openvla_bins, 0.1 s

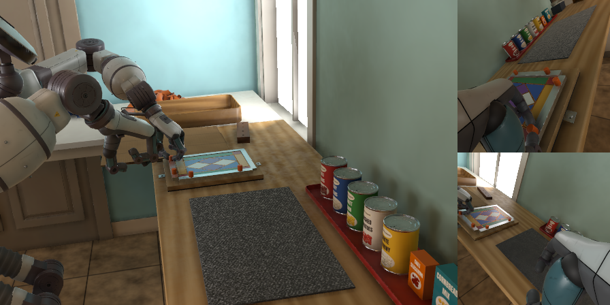R -218 38 1126, -2 87 49, 86 -24 46, 18, tips 24 31 134, 25 86 135, 9 54 92. L -195 26 1692, 10 94 32, -87 -8 49, 5, tips 24 -39 133, 27 -72 135, 9 -55 79. Camera 641, -6 -93 -35

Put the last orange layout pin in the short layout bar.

128 128 128 128 128 128 41 128 128 128 128 128 128 128 128 128 128 127 128 128 128 128 12 128 129 128 128 128 128 128 128 128
